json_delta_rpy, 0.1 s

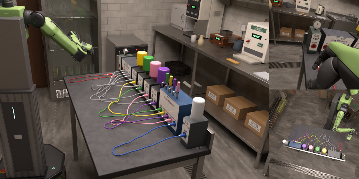R 408 -472 164, 32 -15 -93, -22 -97 8, 17, tips 15 24 125, 15 70 126, 6 43 74, -10 40 66. Base. Camera -1722 -560 845, 90 -13 -42, -12 -99 4

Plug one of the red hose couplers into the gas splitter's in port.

{"arm": {"position": {"x": 0.0, "y": 0.3, "z": -9.4}}}
